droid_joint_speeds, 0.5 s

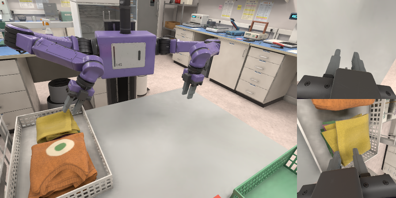R joints 129 59 51 127 -50 -128 94, 412 -329 901, 4 -54 -84, 20 -82 54, 31. L joints 99 59 90 113 -39 -116 12, 449 217 916, -7 -6 -100, -98 -16 8, 30. Torso joints 647. Base. Camera 1072 -247 1319, -80 32 -51, 35 94 5

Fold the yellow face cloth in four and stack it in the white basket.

[0.19, 0.10, 0.19, -0.09, 0.42, 0.15, -0.22, 0.64, 0.00, 0.00, 0.00, 0.00, 0.00, 0.00, 0.00, 0.68, 0.000, 0.000, 0.000, 0.000]
